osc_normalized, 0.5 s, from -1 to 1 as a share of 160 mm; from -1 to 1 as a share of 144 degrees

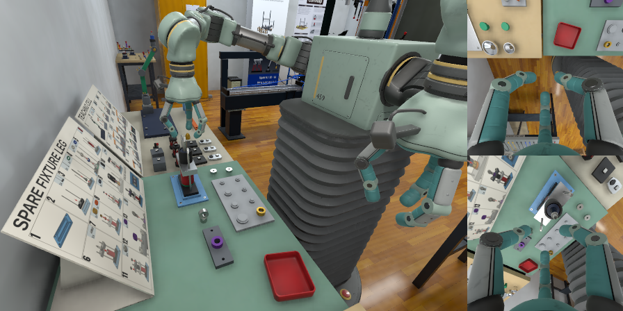R 521 -92 237, 0 1 -100, -99 -13 0, 54, tips 0 -35 146, 30 17 147, -30 17 146. L 328 366 302, 0 -1 -100, 49 -87 0, 36, tips 0 26 146, 22 -13 147, -22 -13 147. Base. Camera 630 490 505, -35 -79 -51, -92 38 4

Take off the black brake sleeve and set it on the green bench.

[0.011, -0.120, -0.356, 0.001, 0.002, -0.031, 0.24, 0.000, 0.000, 0.000, 0.000, 0.000, 0.000, 0.000, 0.000, 0.000, 0.001, 0.003, -0.002, 0.000, 0.000, 0.000, 0.49, 0.000, 0.000, 0.000, 0.000, 0.000, 0.000, 0.000, 0.000, 0.000, 0.000, 0.000, 0.000]
